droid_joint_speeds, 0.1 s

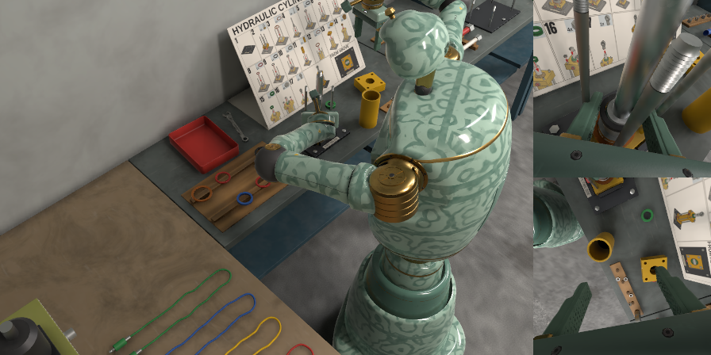R joints 96 92 -58 127 -131 149 103, 305 -409 298, 1 1 -100, 83 -56 0, 80. L joints 88 -4 -111 95 23 -38 -92, 403 -249 99, 31 -81 -50, -93 -36 0, 48. Torso joints 309. Base. Camera -11 1058 1271, 29 -62 -73, -92 -39 -4

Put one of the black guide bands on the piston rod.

[0.00, 0.00, 0.00, -0.01, 0.00, 0.00, 0.00, 0.28, -0.16, -0.01, -0.04, -0.12, -0.17, 0.06, -0.01, 0.65, 0.000, 0.000, 0.000, 0.00]
